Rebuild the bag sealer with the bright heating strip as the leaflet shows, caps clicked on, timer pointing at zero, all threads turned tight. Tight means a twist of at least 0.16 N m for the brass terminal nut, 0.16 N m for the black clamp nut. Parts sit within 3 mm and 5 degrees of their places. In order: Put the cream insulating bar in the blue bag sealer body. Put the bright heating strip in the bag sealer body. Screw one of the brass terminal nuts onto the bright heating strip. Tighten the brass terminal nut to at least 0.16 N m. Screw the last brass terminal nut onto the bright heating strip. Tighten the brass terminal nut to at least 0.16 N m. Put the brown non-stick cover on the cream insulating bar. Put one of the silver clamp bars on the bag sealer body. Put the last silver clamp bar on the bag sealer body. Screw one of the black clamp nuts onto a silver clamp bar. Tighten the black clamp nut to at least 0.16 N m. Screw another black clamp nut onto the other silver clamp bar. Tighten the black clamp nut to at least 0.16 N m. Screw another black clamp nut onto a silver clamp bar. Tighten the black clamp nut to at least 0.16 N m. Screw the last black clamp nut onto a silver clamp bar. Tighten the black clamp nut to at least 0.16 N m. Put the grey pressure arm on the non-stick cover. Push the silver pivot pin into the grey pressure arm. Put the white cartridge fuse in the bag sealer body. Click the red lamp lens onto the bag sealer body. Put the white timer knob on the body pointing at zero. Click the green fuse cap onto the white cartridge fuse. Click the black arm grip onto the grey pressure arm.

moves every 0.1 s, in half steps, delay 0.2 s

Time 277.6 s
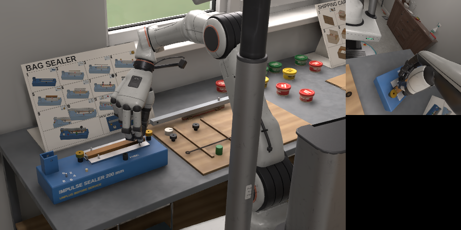C528 R473697587500600500460500408015t522549676i533585678m509586677r485561580l469559573e531600535

hold
Rt501514496
R504498498
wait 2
R502500498
R502502498
R502504498
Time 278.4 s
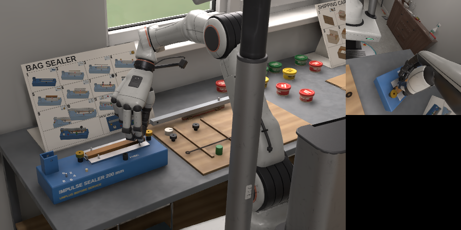C528 R473697587500600500460500408015t521549677i533585678m509586677r485561580l469559573e532600535

R502506498
R502506498
R502504498
R502502498
hold
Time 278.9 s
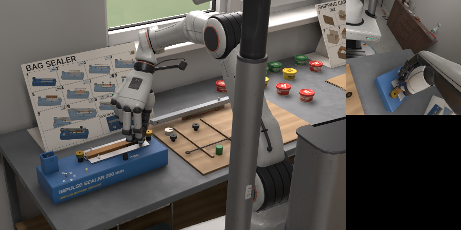C528 R473699587500600500460500408015t521549677i533585678m509586677r485561580l469559573e531600536

hold
hold
R500498500
Rt500510497i499495499m500495498
Rt500504499i500498499m500498499
Rt500499500i500501500m500501500
